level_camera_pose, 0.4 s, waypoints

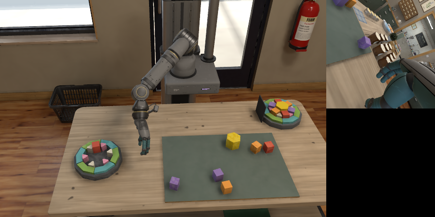R -93 881 779, -21 96 -19, 30 -13 -95, 45, tips 12 11 104, 20 68 105, 5 68 106. Base. Camera 974, -1 66 76, 100 1 0
R477720445479596481530487405045t500500500i500500500m500500500 B500500500

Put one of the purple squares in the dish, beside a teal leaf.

R520721433497599485533487406045m500499500
